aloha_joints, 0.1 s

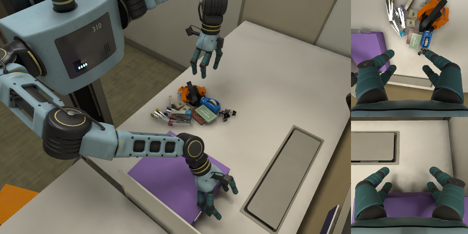R joints 88 8 -117 64 -121 48 -12, 668 -45 817, 61 -1 -79, -1 -100 0, 79, tips 19 -48 131, 19 48 131, -19 48 131, -19 -48 131. L joints 112 76 -99 125 -76 89 140, 391 255 996, 6 -14 -99, 0 99 -14, 59, tips 18 37 131, 19 -38 131, -19 -38 131, -19 38 131. Torso joints 655. Base. Camera 736 -360 1563, -39 51 -77, 79 61 0
[1.953, 1.330, -1.730, 2.189, -1.328, 1.545, 2.436, 0.53, 0.018, 0.037, 0.131, 0.019, -0.038, 0.131, -0.019, -0.038, 0.131, -0.019, 0.038, 0.131, 1.533, 0.143, -2.050, 1.114, -2.112, 0.842, -0.201, 0.71, 0.019, -0.048, 0.131, 0.019, 0.048, 0.131, -0.019, 0.048, 0.131, -0.019, -0.048, 0.131, 0.655, 0.000, 0.000, 0.000]

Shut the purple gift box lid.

[1.953, 1.331, -1.730, 2.190, -1.329, 1.544, 2.436, 0.53, 0.018, 0.038, 0.131, 0.019, -0.038, 0.131, -0.019, -0.038, 0.131, -0.019, 0.038, 0.131, 1.554, 0.157, -2.074, 1.168, -2.123, 0.846, -0.154, 0.72, 0.019, -0.047, 0.131, 0.019, 0.048, 0.131, -0.019, 0.047, 0.131, -0.019, -0.049, 0.131, 0.655, 0.000, 0.000, 0.000]
